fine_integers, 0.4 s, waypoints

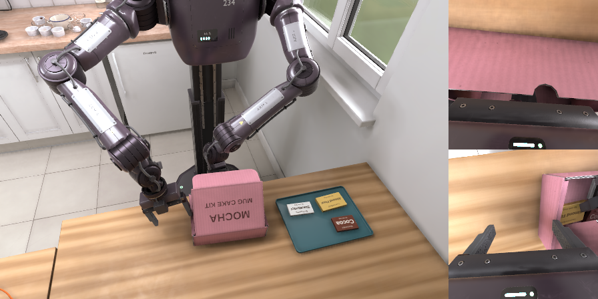R 518 -238 68, 13 22 -97, 4 97 23, 100. L 525 -81 32, 62 -6 -78, 9 100 0, 0. Base. Camera 989 -203 849, -66 18 -73, 24 97 2
51836,-23805,6816,809,29915,3377,10008,52485,-8111,3162,1071,24658,-429,0,0,0,0

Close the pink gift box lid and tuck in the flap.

51667,-23852,5930,785,30014,2860,9996,52514,-8002,3568,1051,24693,-376,33,14,8,-3
